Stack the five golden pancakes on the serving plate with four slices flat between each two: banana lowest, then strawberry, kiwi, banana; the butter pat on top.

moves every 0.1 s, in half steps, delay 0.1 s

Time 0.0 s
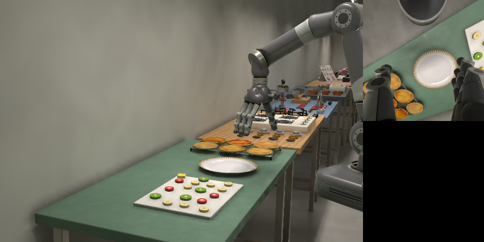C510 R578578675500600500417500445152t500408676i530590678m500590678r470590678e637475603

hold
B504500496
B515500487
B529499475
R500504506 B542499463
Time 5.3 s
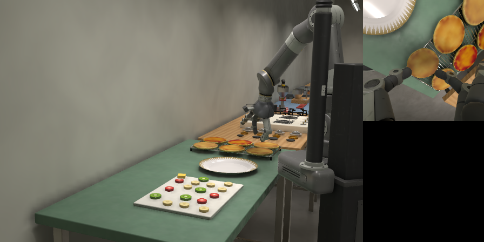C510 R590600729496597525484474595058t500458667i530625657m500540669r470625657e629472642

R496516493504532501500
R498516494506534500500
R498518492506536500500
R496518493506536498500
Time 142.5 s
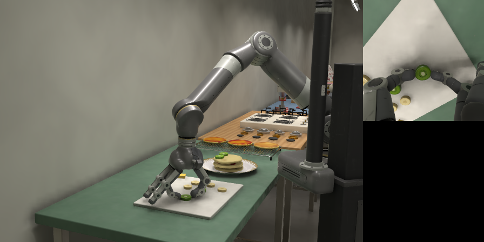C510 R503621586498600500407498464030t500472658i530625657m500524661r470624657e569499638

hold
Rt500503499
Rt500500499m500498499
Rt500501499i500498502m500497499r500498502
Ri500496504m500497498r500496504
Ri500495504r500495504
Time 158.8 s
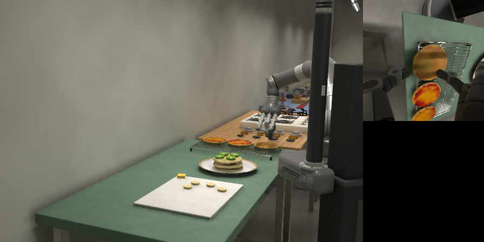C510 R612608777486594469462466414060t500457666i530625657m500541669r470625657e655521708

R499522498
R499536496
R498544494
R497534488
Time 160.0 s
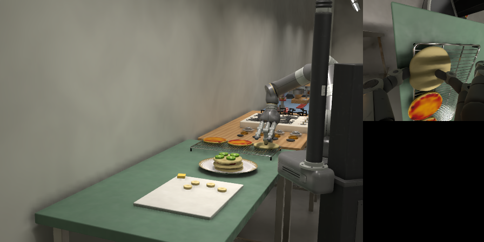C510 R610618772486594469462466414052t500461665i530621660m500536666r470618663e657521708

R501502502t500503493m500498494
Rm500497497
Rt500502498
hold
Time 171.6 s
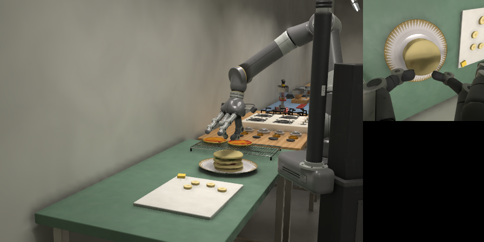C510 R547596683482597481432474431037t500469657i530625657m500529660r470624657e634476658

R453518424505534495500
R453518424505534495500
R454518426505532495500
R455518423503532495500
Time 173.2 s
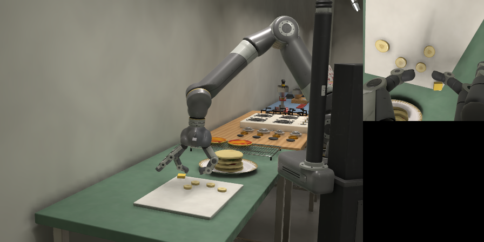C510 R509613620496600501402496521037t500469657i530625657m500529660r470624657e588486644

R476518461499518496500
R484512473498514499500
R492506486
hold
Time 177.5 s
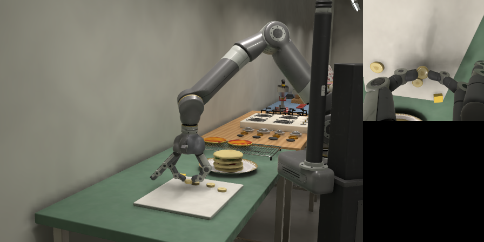C510 R508612619498600500402498522021t500476658i530621661m500519661r470620661e587487644

R546474582500476500500
R548480588500476500500
R549480590500476500500r500500499
R551482590500478500500
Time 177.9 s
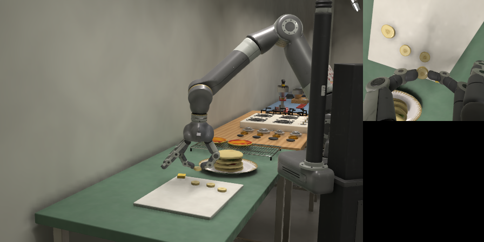C510 R518607638497600500400497503021t500476658i530620661m500519661r470619662e601481649

R551482590500478500500
R548482588499476498500r500501500
R549482590501476498500
R549482590502476499500
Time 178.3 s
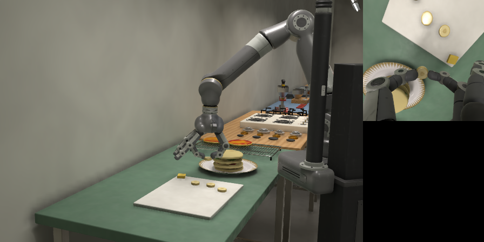C510 R528603656497600499401497487021t500476658i530620661m500519661r470621660e612477650

R550482588500476500500r500500499
R547484584500478500500r500501499
R541492578502480499500
R530508554502486499500
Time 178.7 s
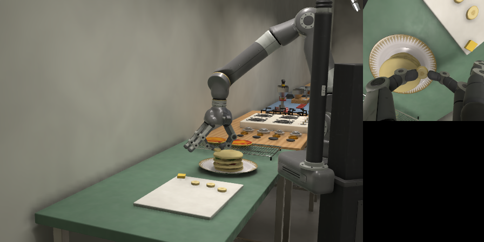C510 R539600677496600499405496468020t500476658i530620661m500519661r470618662e619476651

R516524527499492498500e502508529
R505528511
R501522504502500499500m500498499r500504497
Rt500500499i500503497m500500499r500504496
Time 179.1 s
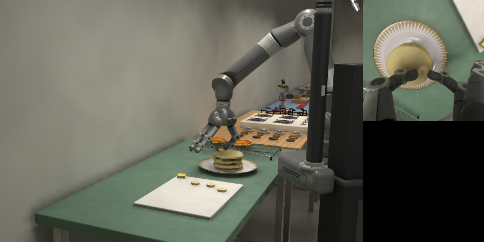C510 R541604681497600498407496464020t500476658i530620661m500519661r470619662e619478656

R499500498t500496499i500504496m500505499r500504496
Rt500493500i500505496m500509500r500503497
Rm500509500r500503498
hold
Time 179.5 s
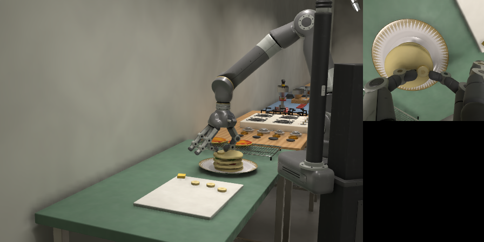C510 R541605681497600499407497464033t500471658i530623659m500527660r470624657e619477656

Ri500502498
hold
R500494500
R499482498
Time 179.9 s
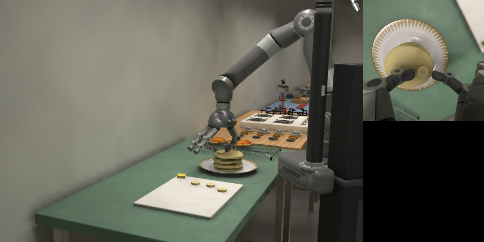C510 R541604681497600499407497464037t500469658i530624657m500529660r470625657e619477656

R490476480
R476478453
R464490431
R455510417499500498500
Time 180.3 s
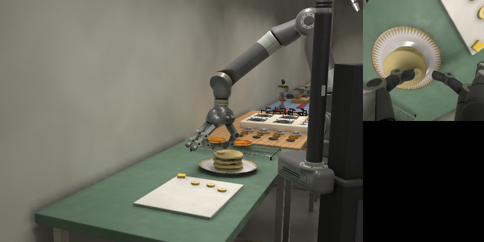C510 R535601669497600499407497465038t500468658i530625657m500529660r470625657e618476652

R454524411
R452526412
R454524411
R454526411
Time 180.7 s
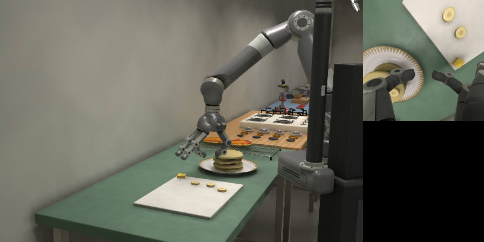C510 R526606652498600499406498465038t500468658i530625657m500529660r470625657e608479653

R454526411500500500500
R454526413
R459526422
R467524437
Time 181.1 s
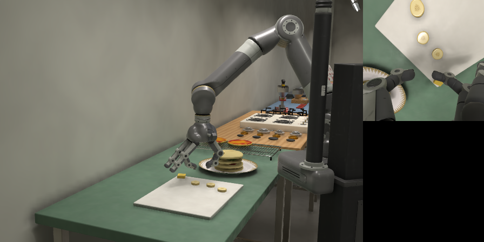C510 R515613631499600499406499465038t500468658i530625657m500529660r470625657e595484652

R476520451
R484514465
R491508482
R496504495
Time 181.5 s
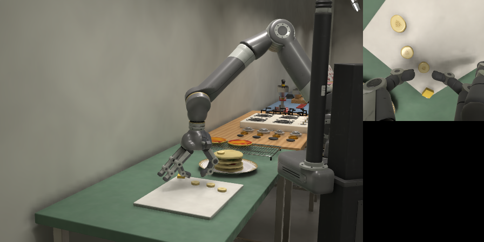C510 R512615624499600499406498465038t500468658i530625657m500529660r470625657e589487650

hold
R500500500
hold
R502506499
R502520501
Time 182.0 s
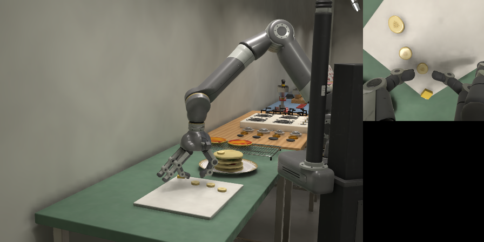C510 R512616624498600499406498465038t500468658i530625657m500529660r470625657e588488651

R502526501
R500522500
R500512500
hold
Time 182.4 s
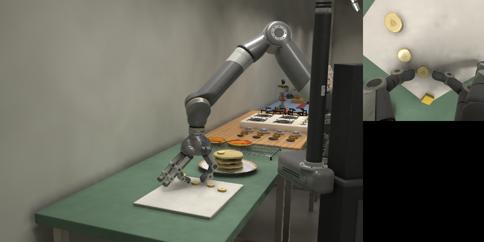C510 R512621624498600499406498465038t500468658i530625657m500529660r470625657e586489651

R500502500
Rt500506500m500496500
Rt500507500m500488500
Rm500489500
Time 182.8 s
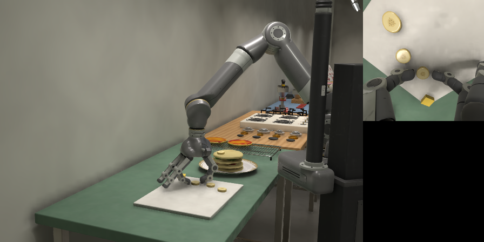C510 R512621624498600499406498465033t500471658i530625657m500527660r470625657e586489651

Rm500495500
Rm500497500
Rt500503499
Rt500504499
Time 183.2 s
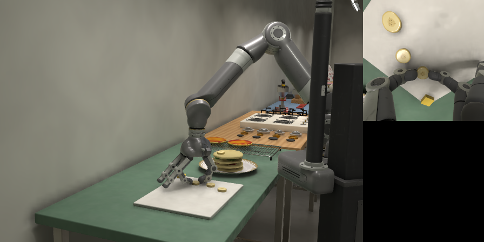C510 R512621624498600499406498465023t500475659i530625657m500520661r470625657e586489651

Rt500505499
Rt500501499i500499501m500497498r500499501
Ri500497503r500497502
Ri500495504r500497503
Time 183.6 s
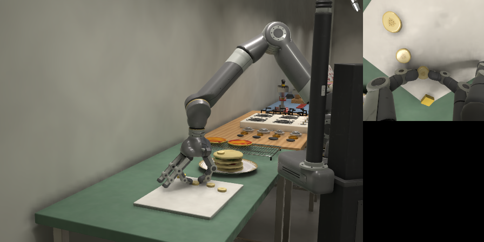C510 R512621624498600499406498465021t500476658i530624658m500520660r470624658e586489651

Ri500497503m500497499r500497503
Rr500496503
Ri500498502r500499501
Ri500499500r500499500
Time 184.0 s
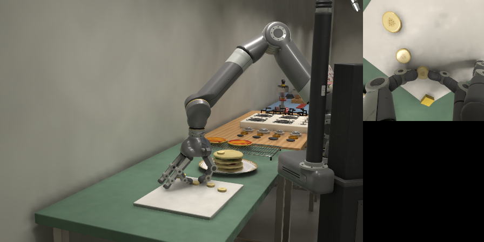C510 R512621624498600499406498465021t500475658i530621661m500520660r470620661e586489651

Rr500498501
R502498501i500501499r500499501
hold
R500496500i500505496
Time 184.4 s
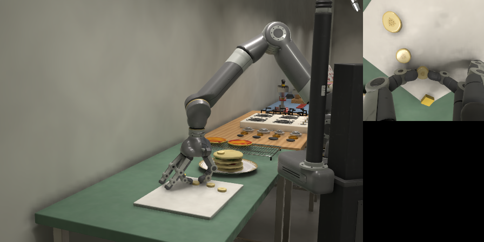C510 R513621625498600499406498465021t500475658i530616664m500519660r470620661e586489651

R499494498i500505496r500501499
R500492500r500502498
R500490500
R501482502r500499500
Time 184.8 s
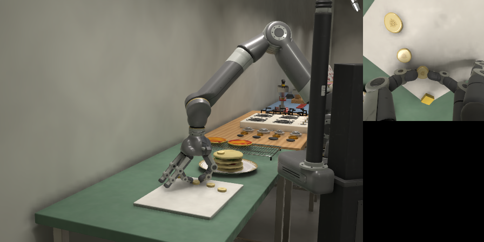C510 R513620625498600499406498465021t500475658i530621660m500519660r470621661e587489651

R504472507
R516462529
R528458554
R538462576
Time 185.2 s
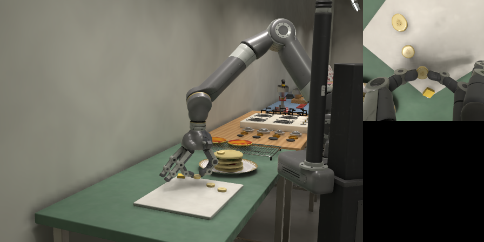C510 R516611631498600499406498465020t500475658i530621660m500519660r470619661e595484651

R546470587
R547476591
R547478593500500500500
R549478592
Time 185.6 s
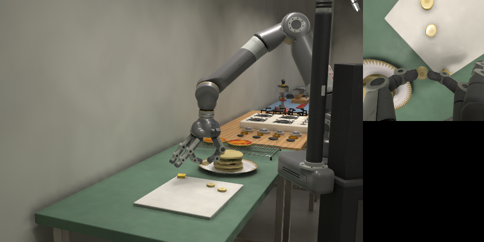C510 R524606649497600499407497465020t500475658i530621660m500519660r470619661e608479652

R549478590
R547478593r500501500
R547478593
R547478591500500500500
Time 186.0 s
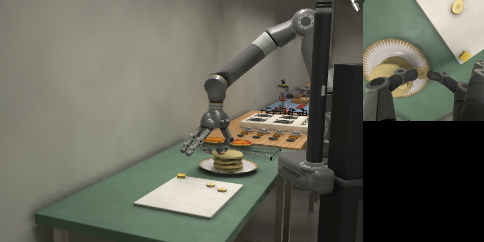C510 R535601669497600499407497464020t500475658i530621660m500519660r470620661e618476652

R547480591
R543490584
R536502569
R520522542
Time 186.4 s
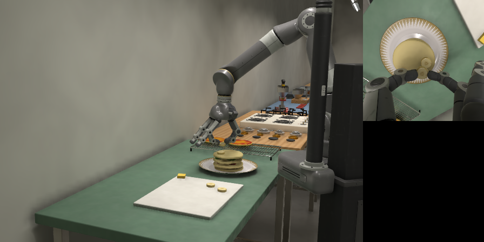C510 R544598688497600498407496464020t500475658i530621660m500519660r470620661e622476654

R507536517e497510532
R501534502
R499522498
Rt500499500i500501499m500501500r500501499
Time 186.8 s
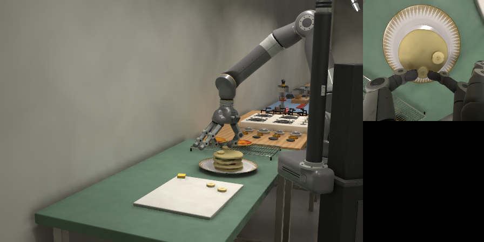C510 R546605692497600498407497464020t500475658i530621660m500519660r470620661e621478660

R500500500t500496500i500502498m500506500r500503497
Rt500494500i500503497m500510500r500504496
Rt500494500i500505496
hold
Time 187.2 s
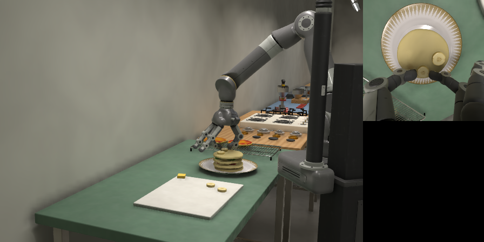C510 R546605692497600499407497464033t500470658i530622660m500527660r470623658e621478659

Ri500503497r500501499
hold
R501492498
R499480496
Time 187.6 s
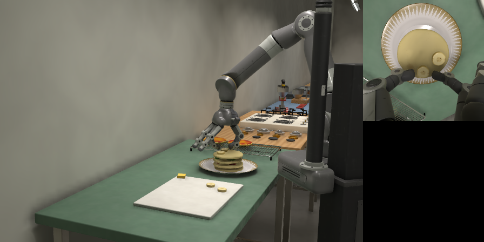C510 R546605692497600499407497464037t500468658i530624657m500529660r470624657e621478659

R493474477
R485476446
R477490421
R474508408500502500500
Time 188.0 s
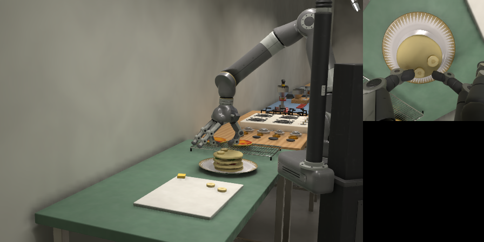C510 R544600684497600499407497464038t500468658i530625657m500529660r470624657e621476652

R472518402
R471522400499500498500
R472522402
R470522402
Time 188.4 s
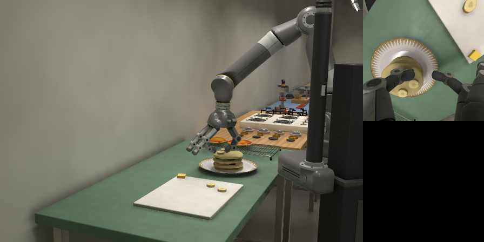C510 R538604662498600499406498465038t500468658i530625657m500529660r470624657e616476649

R472520402
R471520400500502500500
R473522404
R473522406
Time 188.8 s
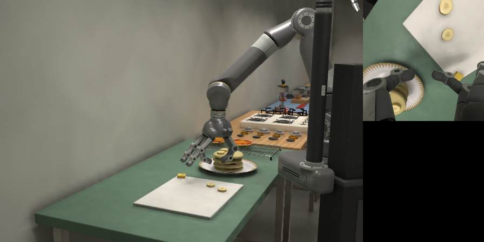C510 R532609640499600500406499466038t500468658i530625657m500529660r470624657e608478648

R476522415
R480522429
R485520448
R490516465
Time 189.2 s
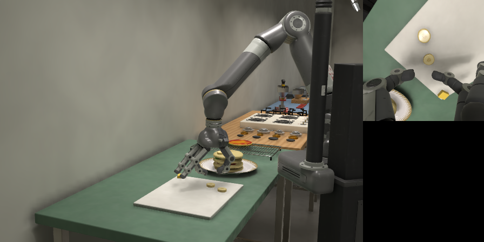C510 R527614622499600500406499466038t500468658i530625657m500529660r470624657e599481646

R495508481
hold
R500500500
hold
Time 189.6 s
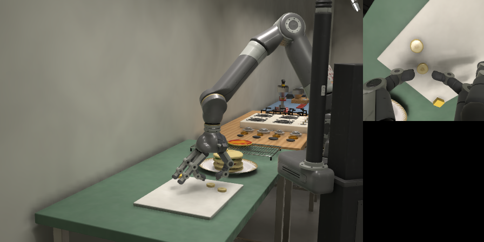C510 R526616619498600500406498466038t500468658i530625657m500529660r470624657e597482646

hold
R501508502
R502522501
R502526499
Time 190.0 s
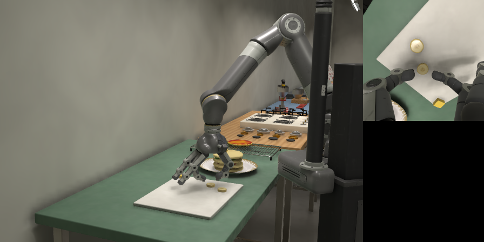C510 R526619619498600499406498466038t500468658i530625657m500529660r470624657e595482647

R502520499
R502512499
hold
R501502502
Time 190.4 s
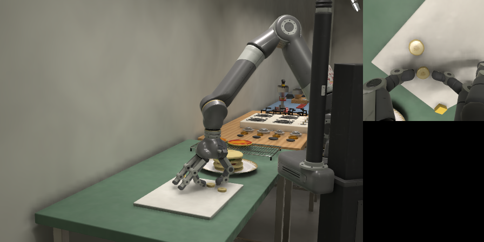C510 R526621619498600499406498466038t500468658i530625657m500529660r470624657e593484647

Rt500507500m500495500
Rt500505500
Rt500502499i500498502m500498499r500498502
Rt500502500i500501500m500496500r500501500
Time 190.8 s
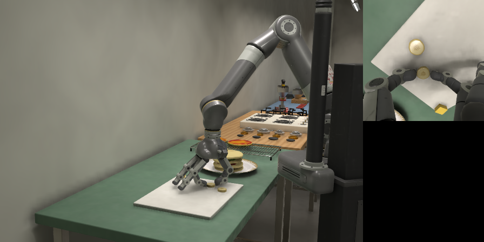C510 R526621619498600499406498466029t500472658i530624657m500525660r470624657e593484647

Rt500503500m500495500
hold
Rt500504500m500495500
Rt500504500
Rt500504500
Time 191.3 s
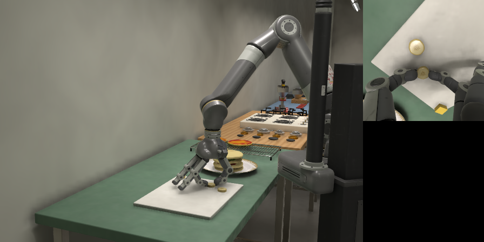C510 R526621619498600499406498466021t500476659i530624657m500521661r470625657e593484647

Rt500504499
Rt500501499i500499500m500497499r500499501
Ri500498501r500497502
Ri500498501r500497503
Ri500501499r500497503
Rr500496503
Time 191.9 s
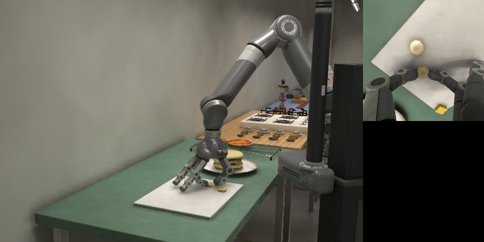C510 R526621619498600499406498466021t500476658i530617663m500520661r470623659e593484647

Rr500498501
Rr500499500
Rr500499501
R500498500
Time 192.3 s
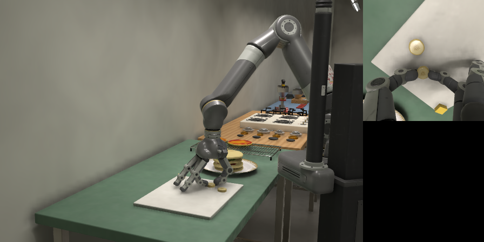C510 R526621619498600499406498466021t500476658i530617663m500520661r470619661e593484647

Rr500499501
R500496500
R500494500
R500492500
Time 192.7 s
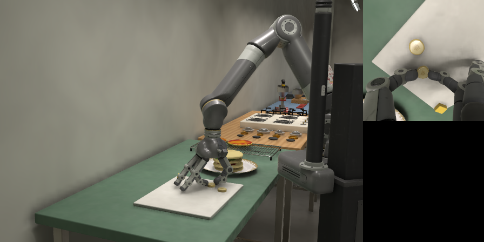C510 R526620619498600499406498466021t500476658i530618663m500519660r470618662e594483647

R500490500r500501499
R501482502
R504474507
R516464529
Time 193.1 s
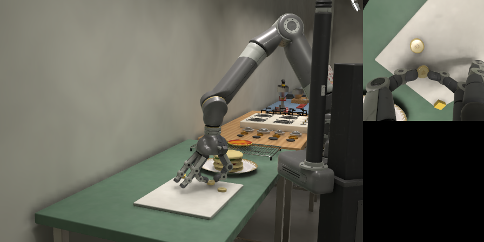C510 R527616619498600499406498466020t500476658i530618663m500519660r470619661e597482646

R526458553
R535462573
R541472584
R542476590500498500500
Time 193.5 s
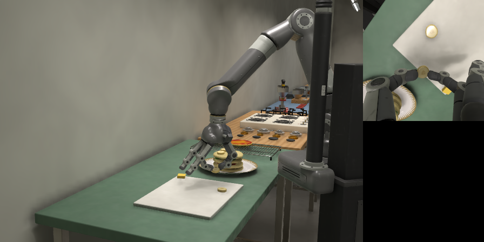C510 R534608635498600499406498466020t500476658i530618663m500519660r470619661e611476645

R540478590
R542478590500500500500
R542478590
R542478590
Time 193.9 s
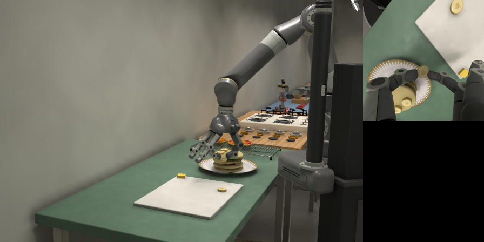C510 R544603658497600499406496465020t500476658i530618663m500519660r470619661e621473641

R542480588
R538484583500498500500
R535492571
R523512543
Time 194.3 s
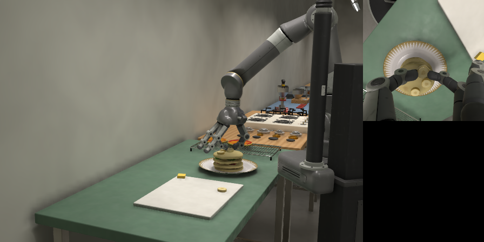C510 R552600675496600498407496464020t500476658i530618663m500519660r470619661e625472640

R508526521
R502526508
R501518502
Rt500499500m500502500r500502499
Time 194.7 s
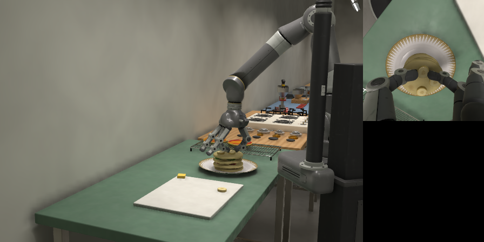C510 R552605676497600498407496464020t500476658i530618663m500519660r470619661e624473645

R499500498t500495500i500506494m500507500r500504497
Rt500493500i500507494m500510500r500504496
hold
Ri500505496r500504496
